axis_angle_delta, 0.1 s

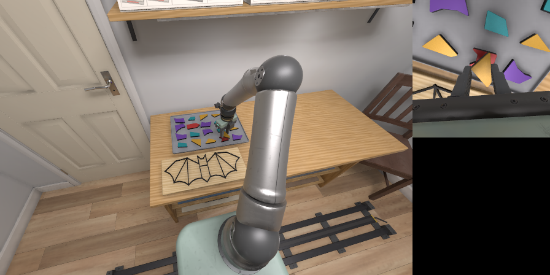R 551 -107 60, 1 0 -100, 41 -91 0, 32. Base. Head -14 50. Camera 7 132 726, 62 -15 -77, -23 -97 0

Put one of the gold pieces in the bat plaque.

position: -2.9 1.0 0.0; rotation: 0.01 0.03 1.00 18.5; gripper: 0.0
base: 0.0 0.0 0.0
